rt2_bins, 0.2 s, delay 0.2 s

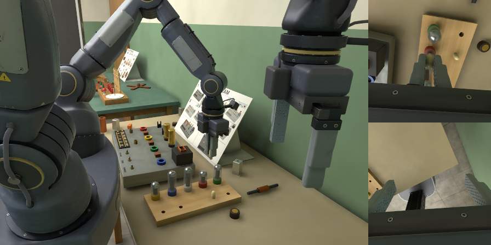R 420 -338 374, 0 1 -100, -21 -98 -1, 110. L 469 122 141, 0 0 -100, 26 -97 0, 12. Base. Camera 205 -620 538, 21 91 -35, 97 -22 1

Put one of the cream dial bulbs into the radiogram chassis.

0 128 128 128 128 128 128 0 112 157 132 129 127 197 237 128 128 128
